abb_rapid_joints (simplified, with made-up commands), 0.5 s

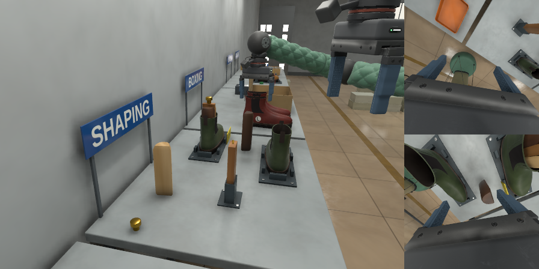R joints 66 87 -50 106 95 -104 -32, 611 -651 263, 0 5 -100, 79 -61 -3, 110. L joints 113 28 -87 107 -67 97 -98, 641 -27 402, 0 0 -100, 0 -100 0, 110. Torso joints 576. Camera 950 390 502, -11 -93 -35, -99 11 0
T_ROB_R: MoveAbsJ [65.9,86.5,-50.2,105.9,95.4,-104.2,-32.3], v10, fine, tool0;
T_ROB_R: g_MoveTo 110.0;
T_ROB_L: MoveAbsJ [112.8,27.7,-86.6,107.5,-66.7,96.8,-98.2], v10, fine, tool0;
T_ROB_L: g_MoveTo 110.0;
Set_torso [576.4];

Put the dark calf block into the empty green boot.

T_ROB_R: MoveAbsJ [74.4,87.0,-59.7,104.9,94.5,-103.3,-36.7], v80, fine, tool0;
T_ROB_L: MoveAbsJ [112.9,27.8,-86.9,107.6,-66.7,96.5,-98.2], v10, fine, tool0;
Set_torso [578.3];
